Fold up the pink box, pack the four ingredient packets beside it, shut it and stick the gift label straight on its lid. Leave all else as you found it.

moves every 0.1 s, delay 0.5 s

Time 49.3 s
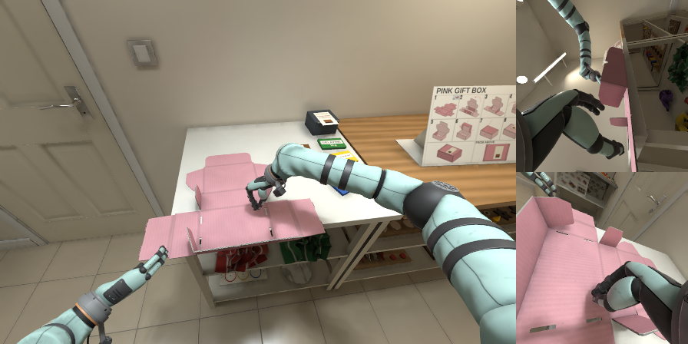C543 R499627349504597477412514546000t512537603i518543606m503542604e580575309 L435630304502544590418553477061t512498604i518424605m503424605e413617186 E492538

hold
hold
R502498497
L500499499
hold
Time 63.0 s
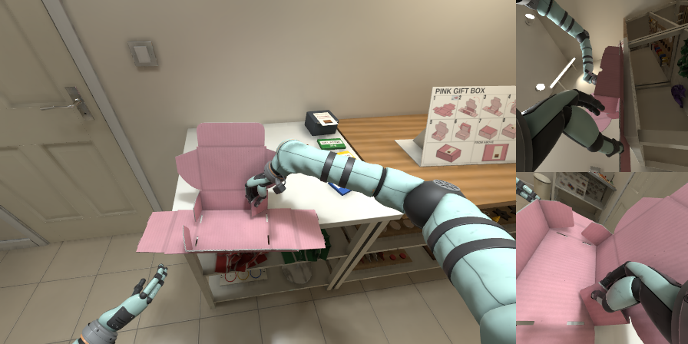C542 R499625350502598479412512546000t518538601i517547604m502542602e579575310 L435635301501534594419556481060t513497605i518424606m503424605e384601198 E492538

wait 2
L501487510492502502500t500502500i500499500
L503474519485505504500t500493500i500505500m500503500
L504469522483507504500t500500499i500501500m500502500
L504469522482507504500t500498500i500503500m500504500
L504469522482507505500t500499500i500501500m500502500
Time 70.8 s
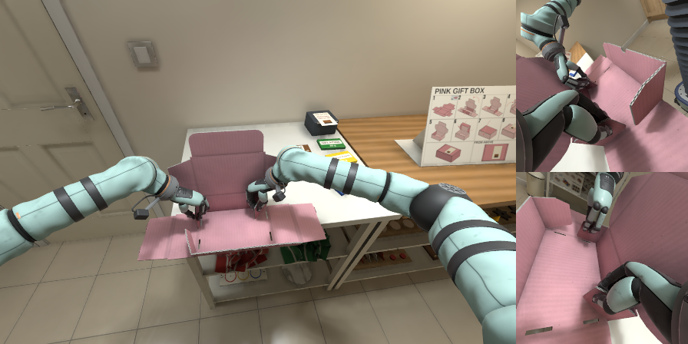C542 R499627347501598480414512550000t513535602i517544603m502544603e581576309 L456625339500600501402500479003t510471604i517456605m503454604e389574279 E492538

L499497501t500501500i500499500m501498500
L499486501t500502500i500498500m501497500
L499475501t500503500
L498471501t500505500i500496500m500495500
L497471499501500499500t500502500i500498500m500498500
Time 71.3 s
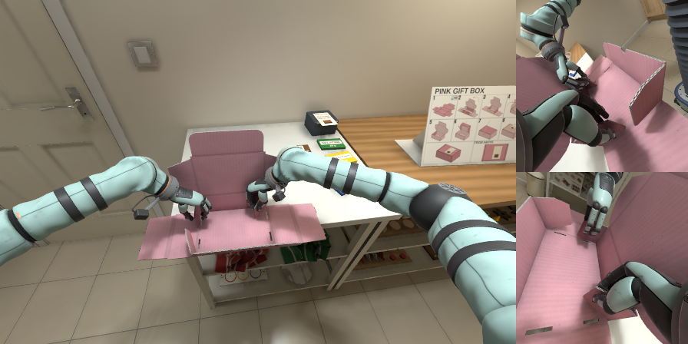C542 R499627348502598480414512550000t513535602i517544603m502544603e581576309 L456625339500600500402500479019t512477605i517444605m503445605e389574279 E492538

L490475493505498498500t500505500i500495500m500495500
L483480487510497497500t500502500i500498500m500498500
L478486481514496496500t501505500i500495500m500495500
L476492478517495496500t501502500i500498500m500498500e468495455
L477497478517496496500t500505500i500495500m500496500
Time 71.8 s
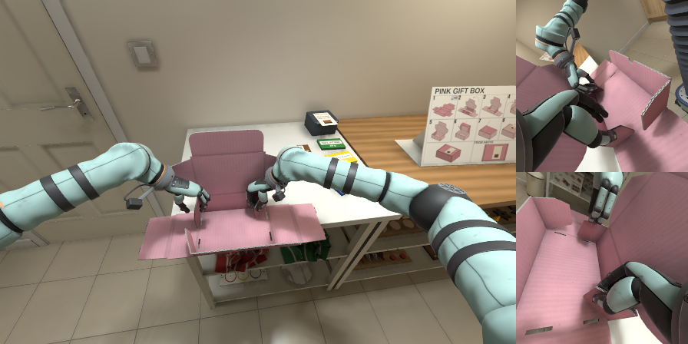C542 R499627347501598480414512550000t513535602i517544603m502544603e581576309 L456613338500600502402500479028t512481605i517441605m504440605e387568279 E492538

L478499478517496496500t500502500i500498500m500499500
L481504479517495495500t500504500i500496500m500496500
L484509480517495495500t500502500i500498500m500498500
L487514480517496496500t500504500i500496500m500496500
L490519480518496496500t500502500i500498500m500498500
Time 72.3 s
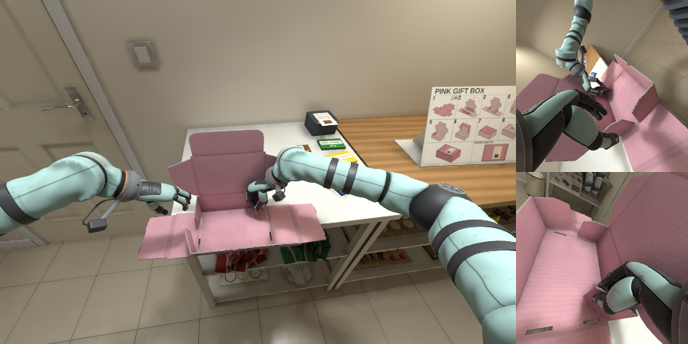C542 R499627348502598480414512550000t513535602i517544603m502544603e581576309 L445606329505596529405513473036t513485605i517436606m504436605e371565259 E492538

L494523481518496496500t500504500i500496500m500496500
L495526481517495496500t500502500i500498500m500498500
L495528482517495495500t500504500i500496500m500496500
L495529483518495496500i500498500m500498500
L497530483518494496500t500504500i500497500m500496500
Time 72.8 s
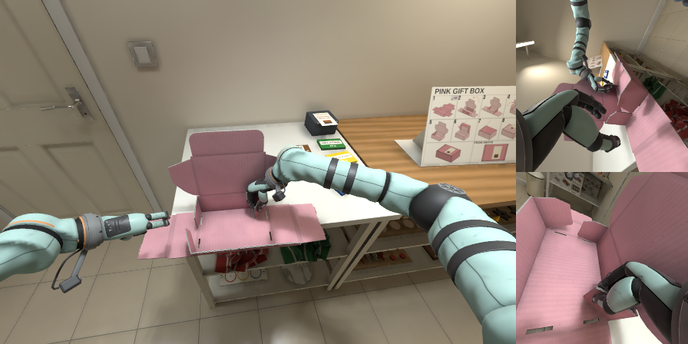C542 R499627348502598480414512550000t513535602i517544603m502544603e581576309 L437611318509580560409531472045t513489605i517431606m504432605e364567234 E492538

L497530482518494496500
L497530482518495496500t500504500i500497500m500496500
L498528484516496496500m500498500
L499517491510497498500
hold
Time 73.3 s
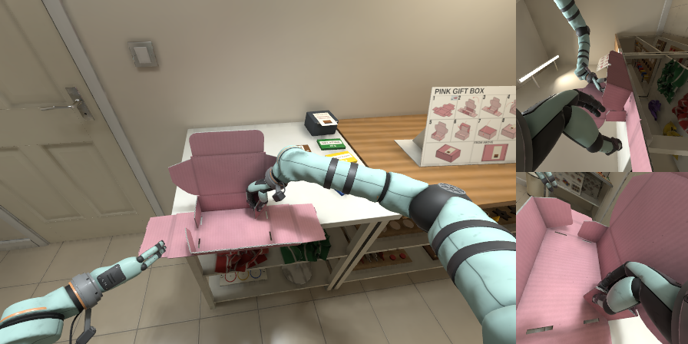C542 R499627348502598480414512550000t513535602i517544603m502544603e581576309 L435625308508554584415547478053t513493605i517428606m504428605e373591208 E492538

hold
hold
hold
hold
L499500503
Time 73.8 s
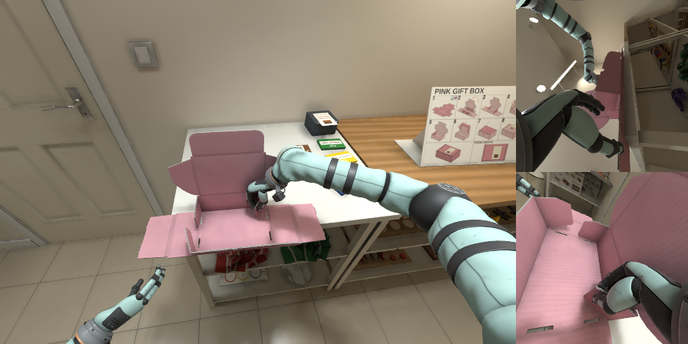C542 R499627348502598480414512550000t513535602i517544603m502544603e581576309 L433635301505533594418556484060t513497605i517425606m504425605e382600199 E492538

hold
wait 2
R501512500 L501515505506496501500
R501511500 L502529509513492502500e529532503
L503533511515490503500e535535507
L503531513514490503500
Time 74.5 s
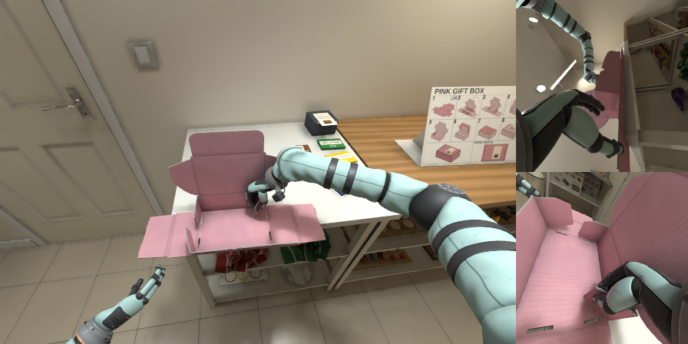C542 R499627348502598480414512550000t513535602i517544603m502544603e581576309 L433635301505534594418556484060t513497605i517425606m504425605e382600199 E492538

L502521522511492502500
L500509531507495502500
L498498530504496502500
L497489523502497501500
L499477513499500500500
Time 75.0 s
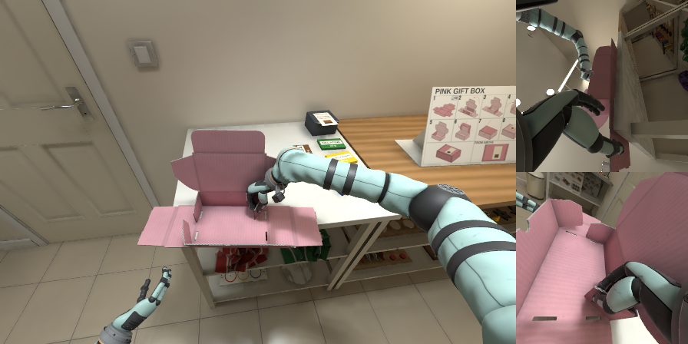C542 R499628347502598479415513551000t513535602i517544603m502544603e581576309 L434648306491512599419556486060t513497605i517425606m504425605e396614202 E492538

L502468505495503499500
L506468501490507498500
L509472501487509497500
L510478502487510497500
L509483502487512496500
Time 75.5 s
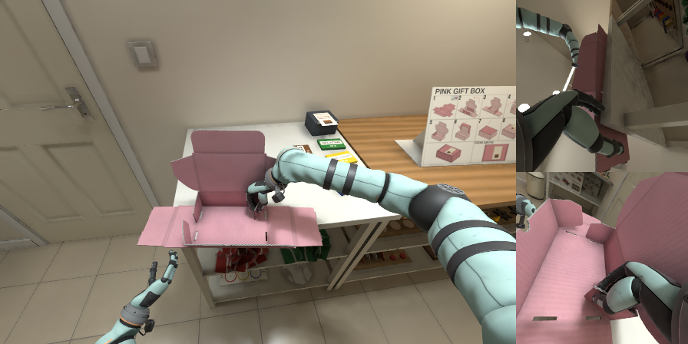C542 R499628347502598479415513551000t513535602i517544603m502544603e581576309 L433645318485504599418556485060t513497605i517425606m504425605e400619211 E492538

L507488502488513494500
L505492502488513494500
L505493503488513494500
L504494503488513494500
L504494503488513493500
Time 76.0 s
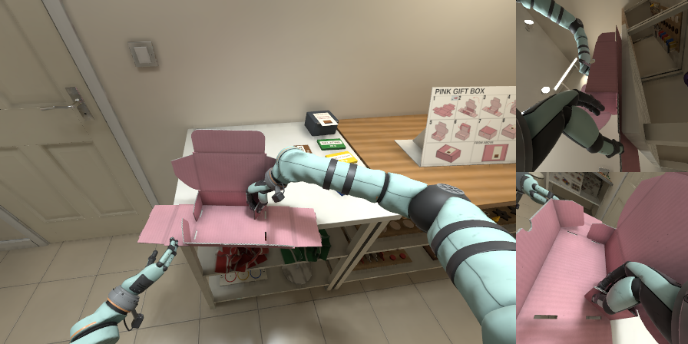C542 R499628347502598478415513551000t514535602i517544603m502544603e581576309 L438632319503527596419557486060t513497605i517425606m504425605e387609212 E492538

L504494503488512493500
L504494502487508493500
L504494500485504492500
L504494499485502491500
L504495498485501490500
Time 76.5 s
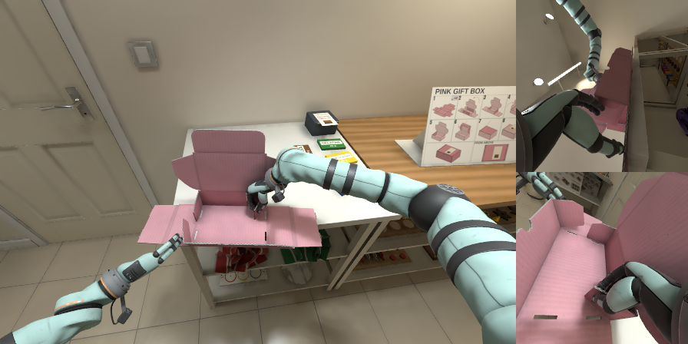C542 R499628347502598478415513551000t514535602i517544603m502544603e581576309 L441629319529545584424564492060t513497605i517425606m504425605e373593227 E492538

L504495499484501490500
L504494499484501491500i501498500
L504494499485499491500
L505493499485497492500i501499500
L506493498485495493500
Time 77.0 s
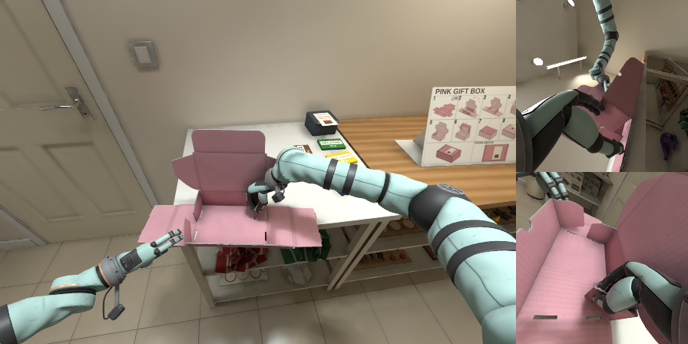C542 R499628347502598478415513551000t514535602i517544603m502544603e581576309 L444627319544560567434572479060t513497605i517425606m504425605e370583235 E492538

L506492498486492494500i500498500
L506492498486491494500t500495500i500501500m500502500
L506492498485491494500t501489500i500506500m500504500
L506492498485492494500t501482499i499512500m500506500
L505492498486492494500t500502500i500499500m500499500e520541474
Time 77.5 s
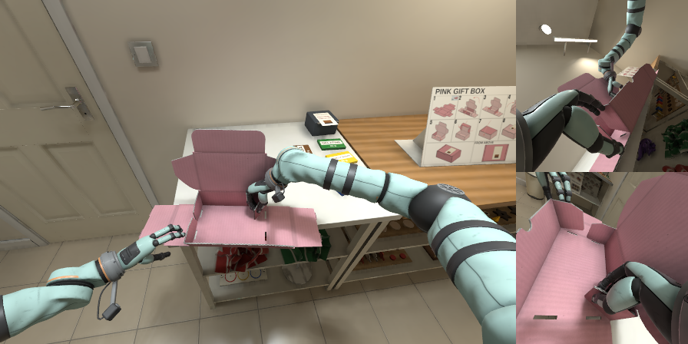C542 R499628347502598478415513551000t514535602i517544603m502544603e581576309 L446625317553569550448572455060t513497605i518425606m504425605e368579237 E492538

L504492499486491495500e525543477
L503493499486491495500
L502496500491494497500
hold
L501499500
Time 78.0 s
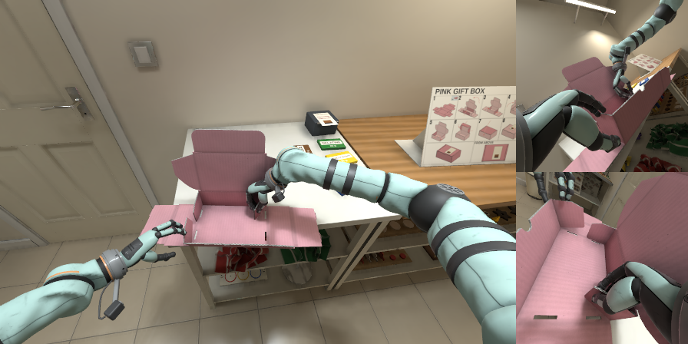C542 R499628347502598478415513551000t514535602i517544603m502544603e581576309 L449621316554575538465561429042t513485604i517432606m504429605e374594225 E492538

hold
L498499500
R502509501 L483497495503500502500
R502510501 L468496491506501504500t500501500
L471500492510502507500
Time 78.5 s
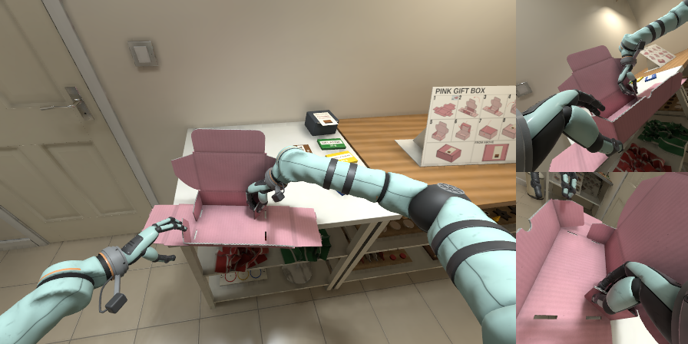C542 R499628347502598478415513551000t514535602i517544603m502544603e581576309 L450619315555578532474552418057t513495605i518425606m504425605e380602222 E492538

L481506497513501510500
R502510501 L488508500514501511500
L489508500515502511500
L489509500515502511500
L489509500514502511500
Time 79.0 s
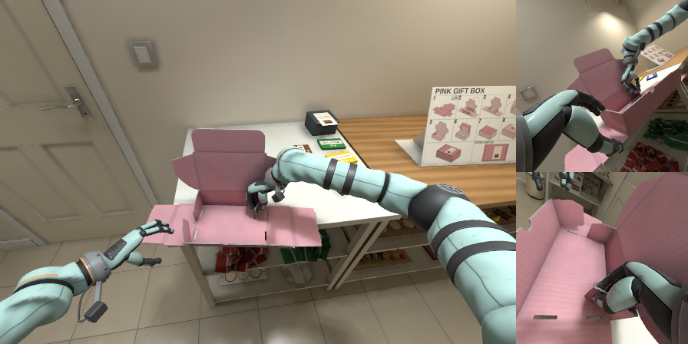C542 R499628347502598478415513551000t514535602i517544603m502544603e581576309 L440618312550577539470557424058t513496605i518425606m504425605e372589218 E492538

L489509500514502511500
L489509500514502511500
L490509500514501511500
L489508500514501511500t500501500i500499500
L489508500514502511500
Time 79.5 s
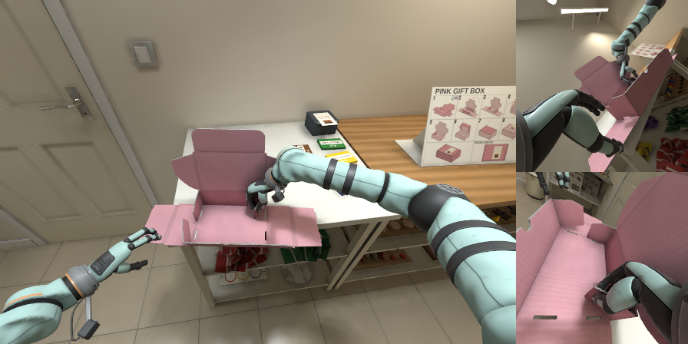C542 R499628347502598479415513551000t514535602i517544603m502544603e581576309 L432623312536573559455568443058t513496605i518425606m504425605e369584216 E492538

L489510500515502511500
L489510500515502511500
L489509500514502511500
L489510501514501510500
L489511501514501510500m500499501
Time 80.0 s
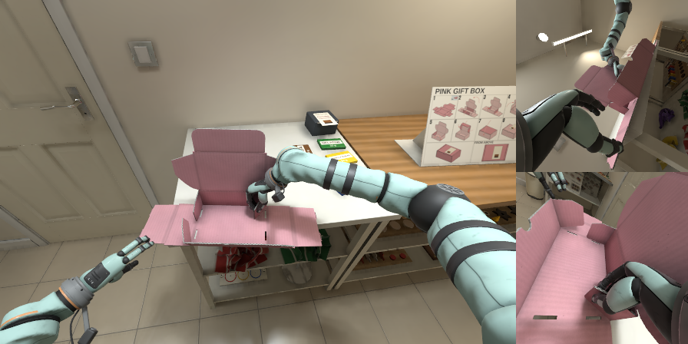C542 R499628347502598479415513551000t514535602i517544603m502544603e581576309 L425628312524560576438570464059t513496605i518425606m504425605e370585214 E492538

L489512501515500511500m500499501
L490515502515499510500m500499500
L492523504515496507500
L494530505515493505500
L497535506515491503500e530538508
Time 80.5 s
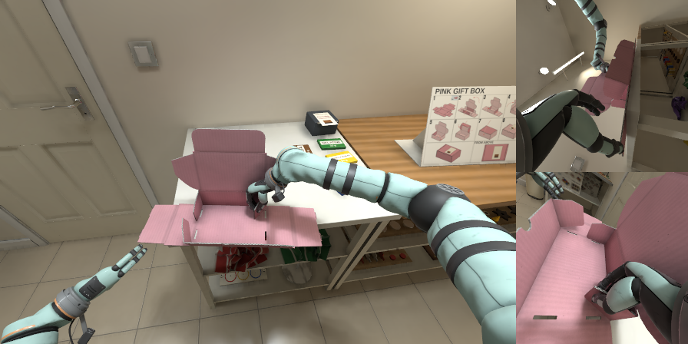C542 R499628347502598479415513551000t514535602i517544603m502544603e581576309 L419633312517540590424563486059t513497605i518425606m504425605e372590213 E492538

L498535509514490501500e533536516
L500522523508493501500e526526525
L502506538503497501500
L501500545501498500500
L501497545500498500500
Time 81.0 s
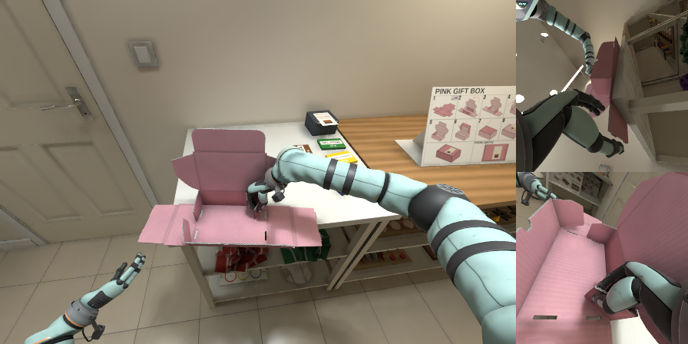C542 R499628347502598479415513551000t514535602i517544603m502544603e581576309 L414646314505513599417556497060t513497605i518425606m504424605e384606215 E492538

L501489536
L500482524500499500500
R502510500 L501477509500498500500
L502474498
L504474492500497500500
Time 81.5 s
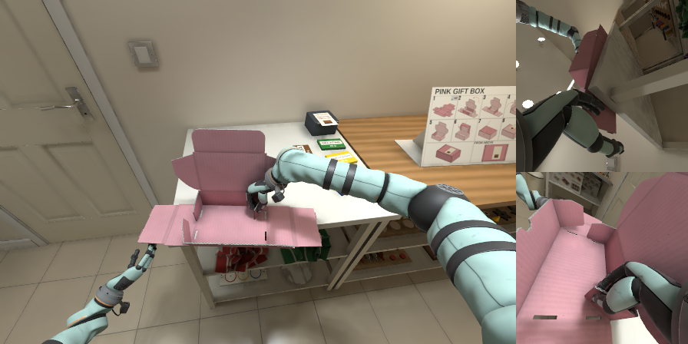C542 R499628347502598479415513551000t514535602i517544603m502544602e581576309 L414651332498503600417556497060t513497605i518425606m504424605e394615233 E492538

L506475490500497500500
L509476489500497500500
L511476488499497500500
L513476489498498499500m499499500
L516475491497499499500
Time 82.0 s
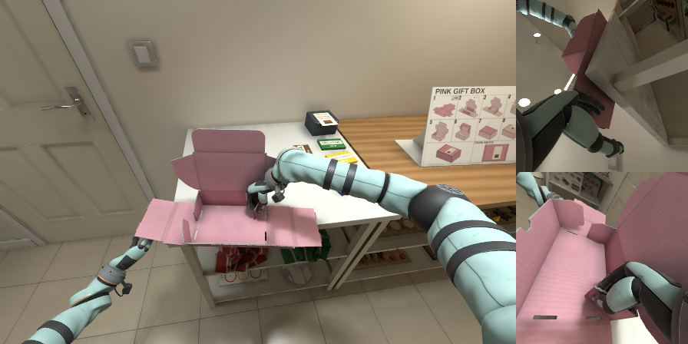C542 R499628347502598479415513551000t514535602i517544603m502544602e581576309 L415640336494503600417556494060t513497605i518425606m504424605e391613229 E492538

L520475495494502499500
L521478499492505499500
L513486501495504499500
hold
Lm500499500
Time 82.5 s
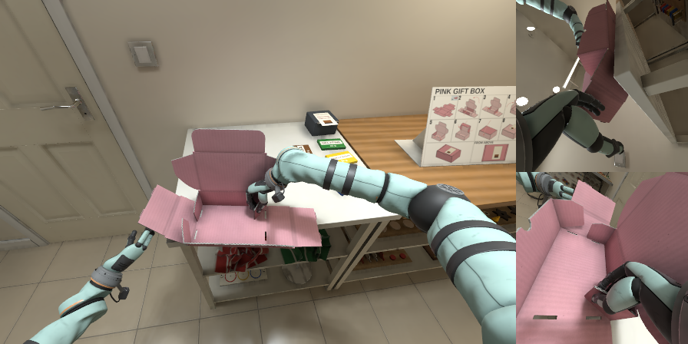C542 R499628347502598478415513551000t514535602i517544603m502544602e581576309 L421627330489507599418556487060t513497605i518425606m503425605e389612217 E492538

hold
L501499501
hold
L502499501497504499500
L504500502492509497500
L506500502489512496500m501499500
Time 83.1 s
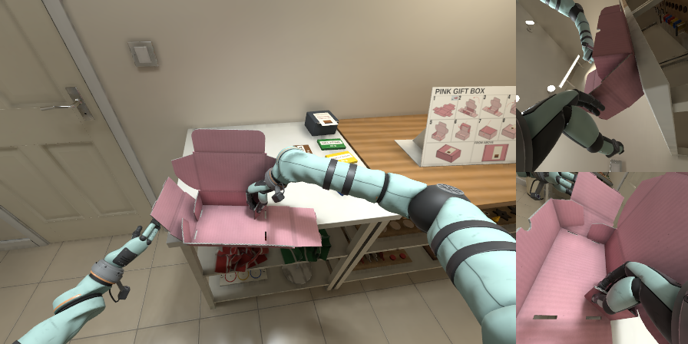C542 R499628347502598478415513551000t514535602i517544603m502544602e581576309 L426621330494514599418556487060t513497605i518425606m503424605e387609217 E492538

L507500501489514496500
L507500501489514497500
L506500502488514497500
L506500502488514496500
L506500502488514496500
L506500502488514496500m500499499
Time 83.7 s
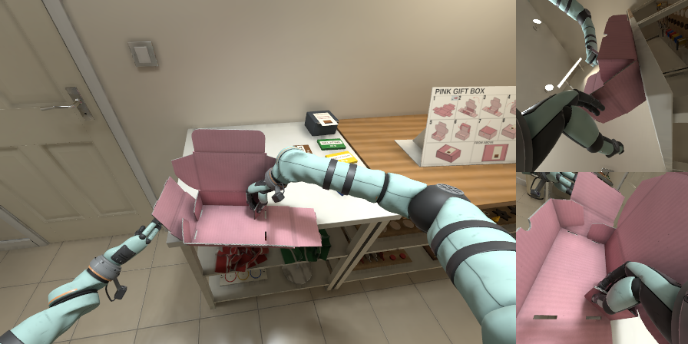C542 R499628347502598478415513551000t514535602i517544603m502544602e581576309 L429621330509525596419559492060t513497605i518425606m503424605e377599224 E492538

L506500503488513496500
L507499501487510496500
L507498499485506495500m500499500e498483516
L507497498484502493500e498486511
L508497498483501493500
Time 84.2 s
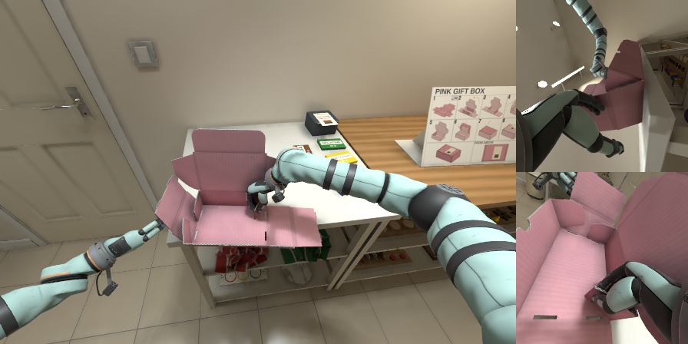C542 R499628347502598478415513551000t514535602i517544603m502544602e581576309 L433623330535543583423564500060t513497605i518425606m504424605e370583238 E492538

L508497498483501493500
L507497498484501492500i500498499m500501500
L507497497484500493500i500497499
L507497497484498494500
L507497497484496495500i500497500
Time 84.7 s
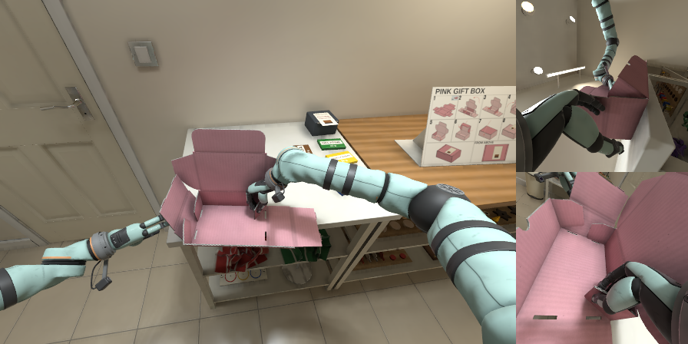C542 R499628347502598479415513551000t514535602i517544603m502544602e581576309 L437623329551558564430571491060t513497605i518426606m504423605e369575246 E492538

L506495498485493495500i501498500
L506495497485491496500
L506495497485491496500
L506495498485492496500
L506495498485492496500
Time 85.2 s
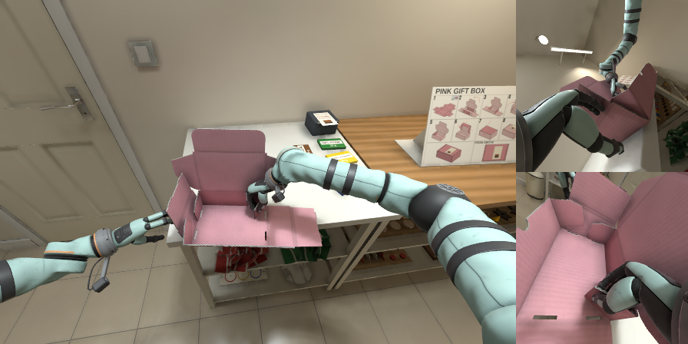C542 R499628347502598479415513551000t514535602i517544603m502544602e581576309 L440622326558567545441573467059t513497605i517426605m504424605e369571248 E492538

L506495497485492496500t500499500i500501500m500501500
L506496497484491497500t500493500i500504500m500503500
L506497498488493498500t501487500i500508500m500505500
L504498499t500501499i501498500m500500501
L502499500499500499500
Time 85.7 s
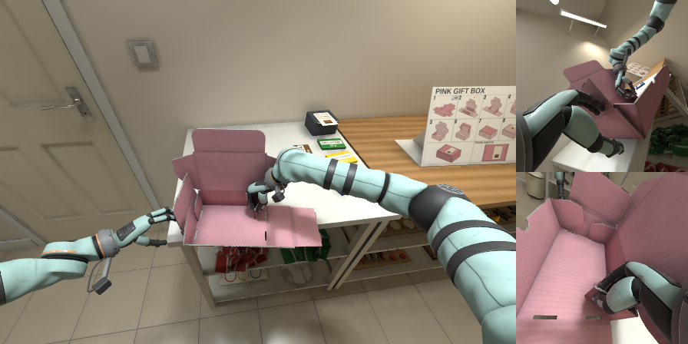C542 R499628347502598478415513551000t514535602i517544603m502544602e581576309 L443620324558574534454564438059t513497605i518426605m504424605e368569245 E492538

Lt500507500i501493500m500498500
Li501493500
L504499500500497498500t500502501i501493500m500499500
L507499499498490495500t500502500i501493500
L508499497497485492500t500502500i501492500m500497500
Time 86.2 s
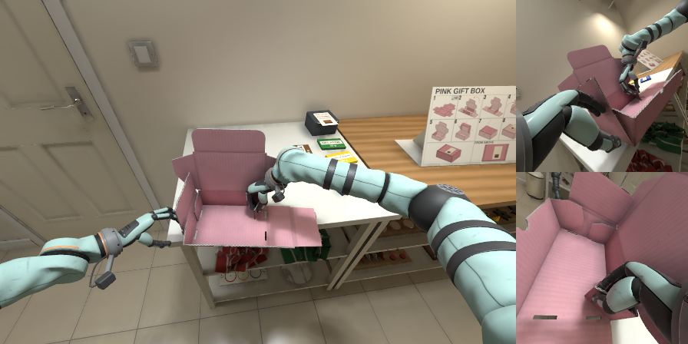C542 R499628347502598478415513551000t514535602i517544603m502544602e581576309 L445619323558578525465552422049t513490605i517430605m504427605e367570243 E492538

L507499497498483491500
L507499498498483492500t500503500i502493499m500497500
L507499499498483492500i502496499
L508499499500482492500t500504500i502496499m500497500
L509499499502482493500t500502500
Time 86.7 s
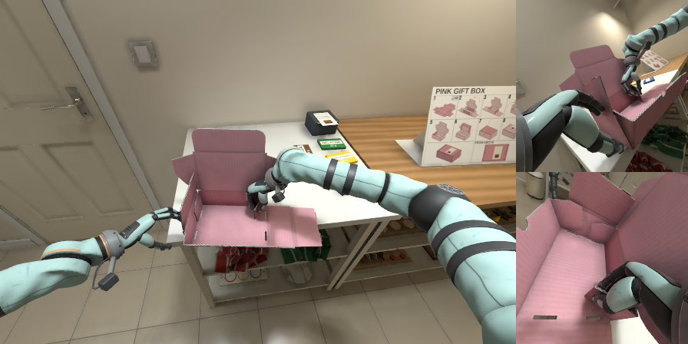C542 R499628347502598479415513551000t514535602i517544603m502544602e582576309 L447619322560575529475552418060t513497605i517424606m504425605e372588233 E492538

L509498500505484495500i501500500m500499500
L508498501508489496500i501502500
L507497503512495498500t500497500i500507501m500503500
L506497505515500500500t500490501i499509502m500504500
L505498506516505502500t501473499i499519501m500509499
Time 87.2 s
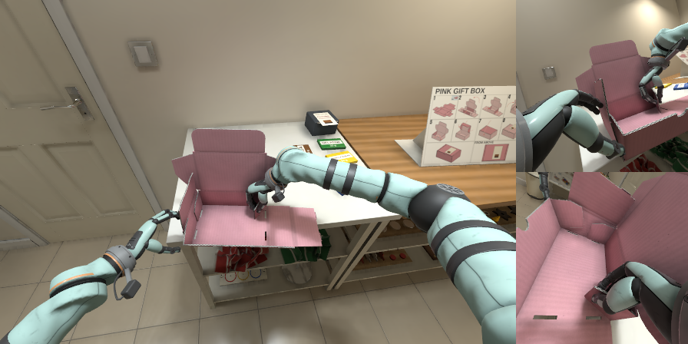C542 R499628347502598478415513551000t514535602i517544603m502544602e581576309 L450618321559566547511551415070t513501605i518416605m504421605e397618216 E492538

L505498506515509503500t502459494i500527500m500513499
L506498505513512504500t502471495i500520499m500509499
L506498505511514506500t502478492i501522495m500515498
L506498506508515507500t501492496i500513496m500509499
L506499505503515509500t499509502i501501499m500501500
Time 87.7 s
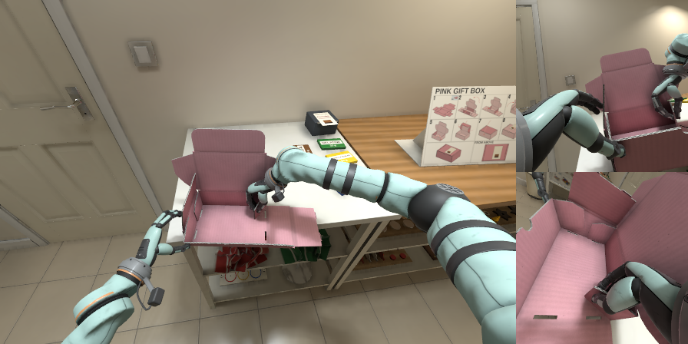C542 R499628347502598478415513551000t514535602i517544603m502544602e581576309 L453616323556551565523566429063t513497605i517421606m504423605e409623211 E492538

L506499504499515511500t498518504i501493501m500495501
L507500504497515512500t497526504i501484502m500488502
L505500504497511510500t498522502i501483501m500490501
L502500502498505506500t499517500i501486500
Lt498515500i501491500
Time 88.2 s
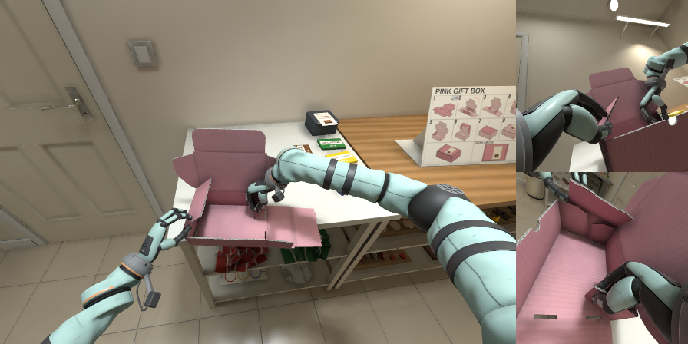C542 R499628347502598478415513551000t514535602i517544603m502544602e581576309 L456615325567544560500581442011t515466600i517444604m504441603e389612224 E492538

Lt497515499
Lt496516499i500499500m500499500
Lt496516498i500504500
Lt495516498i499506500m500499501
Lt494509499i499502501
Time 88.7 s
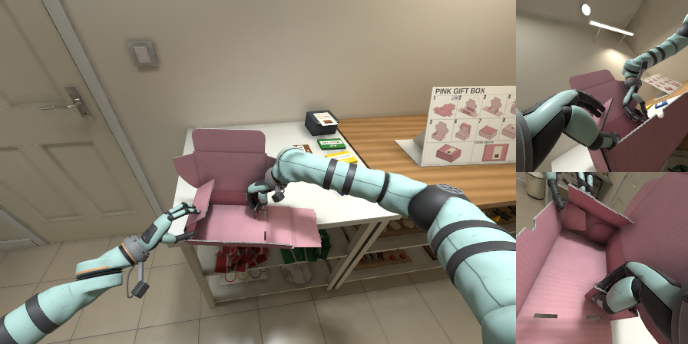C542 R499628347502598478415513551000t514535602i517544603m502544602e581576309 L458615326569556547477578441047t515486604i518424605m504428605e378599236 E492538

Lt495488499i499510501m500505500
Lt497472495i500519499m500510498
L498502502499499499500t499459488i500528496m500515497
L497498502496497498500i500526494m500513497
L497496501494495498500t501484493i500516496m500507499
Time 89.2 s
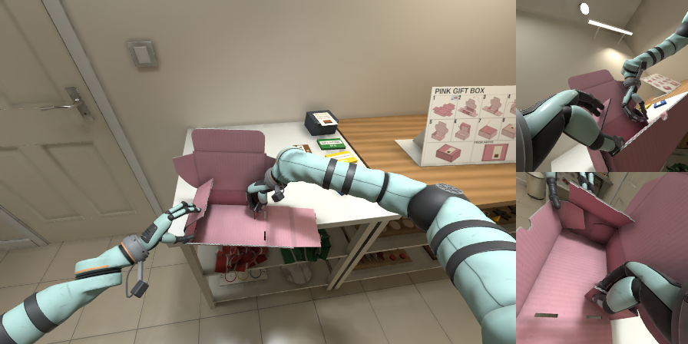C542 R499628347502597478415513551000t514535602i517544603m502544602e581576309 L458614325568556546477577441057t518494605i518423605m503427605e378599236 E492538

L498495501493493498500t498505502i500501500m500498501
L498495502493493498500t496521506i500492502m500494502
L496494502493494498500t496526506i500487502m500492502
L497496500491493498500t497523505i500490502m500497502
L499497498489491498500t499515502i500488501m500494501
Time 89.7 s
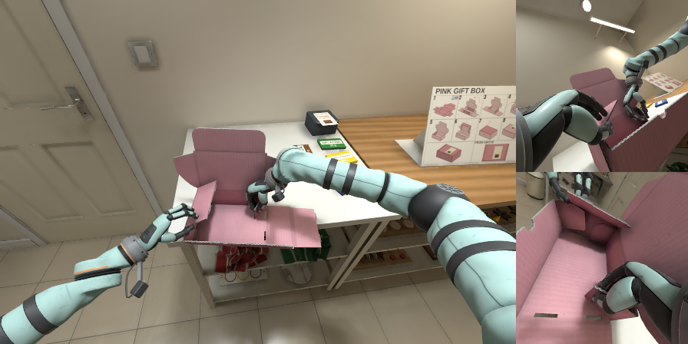C542 R499628347502597478415513551000t514535602i517544603m502544602e581576309 L457614325568557546480575437005t517461598i517445603m503441603e379600234 E492538

L499498496488490497500t500504500i500495500m500499500
L498499496487490497500t500506500i500491500m500494500
L498499496488491497500t500501500i500497500m500498500
L499499496490492498500t500507500i501493500m500493500
L499500497492493498500t500504500i500498500m500496500
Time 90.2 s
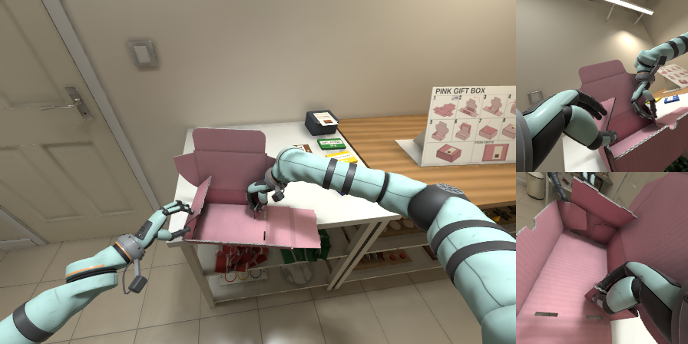C542 R499628347502597478415513551000t514535602i517544603m502544602e581576309 L455612325564561546492565424038t513486605i518435605m503435605e383605229 E492538

L499501497495495499500t500507500i500497500m500493500
L499502497497496499500
L499502498497496499500t500506500i500496500m500494500
L499501498497497499500t500505500i500496500m500495500
L499502497497497499500t500505500i500495500m500495500
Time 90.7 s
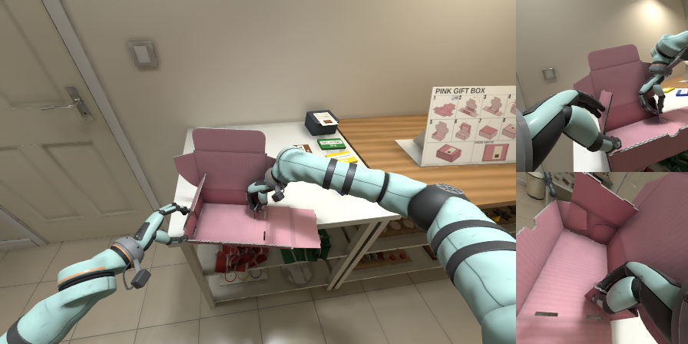C542 R499628347502597478415513551000t514535602i517544603m502544602e581576309 L454612323560568543509547412053t513493605i518425605m503429605e389611225 E492538

L499503497500496499500t500505500i500495500m500495500
L500505498504496499500t500505500i500496500m500495500
L500507499508495499500t500505499i500495500m500494500
L500508499510495499500
L500507499509496500500
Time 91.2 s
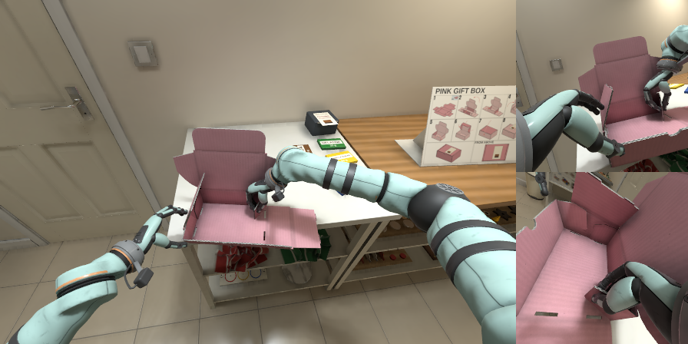C542 R499628347502597478415513551000t514535602i517544603m502544602e581576309 L453614321559569542517541410068t512501605i518420606m503421605e392614223 E492538

hold
L501500501502499500500t500497501
L501500503503498499500t500491502i500503501m500502500
L500500503505497499500t500496501i500500499
L501500503506497500500t500498500i500502500m500505500
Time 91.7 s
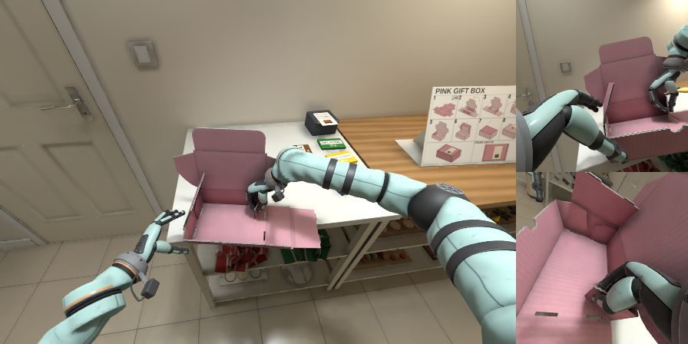C542 R499628347502597478415513551000t514535602i517544603m502544602e581576309 L452617321556562555525550417081t512507604i518414605m503413605e402620213 E492538

L501499504506498500500t500499499i500501499m500505500
L501499504507499500500i500500499m500505500
L501498504509500500500t500498500i500503499m500505500
L502498504510502501500t500497500i500503498m500505500
L503497505511505502500t500496500i500496499m500505500
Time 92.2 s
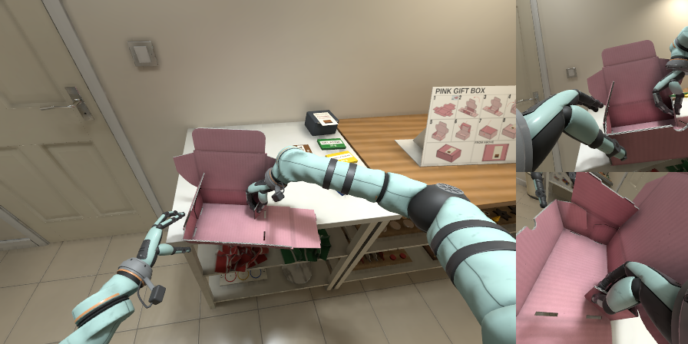C542 R499628347502597478415513551000t514535602i517544603m502544602e581576309 L452618322554557562529557423074t512502605i518417606m503414605e408623211 E492538

L503497505511508503500t500499500i500493499m500501500
L503497505511511503500t501495501i500498501m500501500
L502496506512512504500i500503500
L501497505509510503500t501494500i500505500m500502500
L501499502504505501500
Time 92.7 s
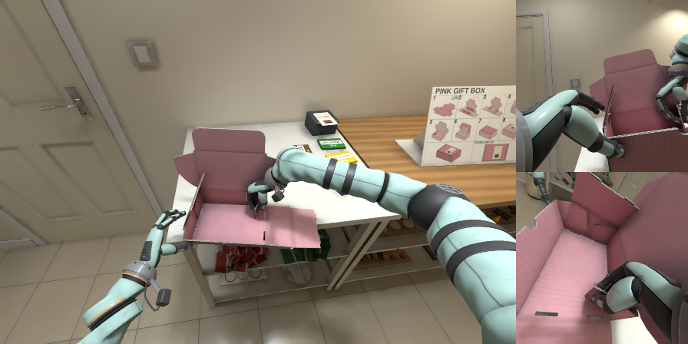C542 R499628347502597478415513551000t514535602i517544603m502544602e581576309 L453617324554547570527569433065t512500605i517424606m503422605e411624211 E492538

L501499501501501500500
Lt500495500i500503500m500502500
Lt500495500m500503500
Lt500495500i500504500
Lt499495500m500503500
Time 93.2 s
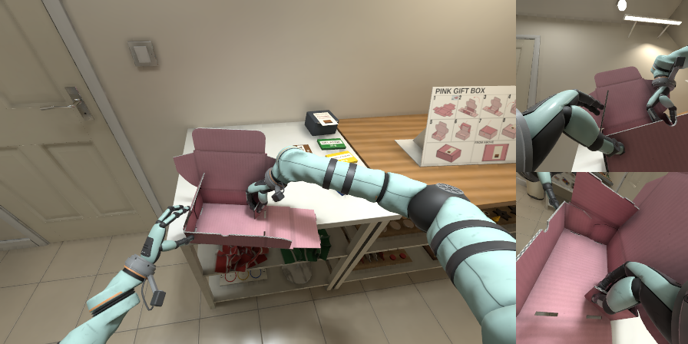C542 R499628347502597478415513551000t514535602i517544603m502544602e581576309 L455615326564537567512582444062t513497605i517421606m503424605e401620217 E492538

L501499499t499495500i500504500
Lt499495500i500504500m500503500
Lt500495500i500504500
Lt500495500i501504500m500503500
Li501504500
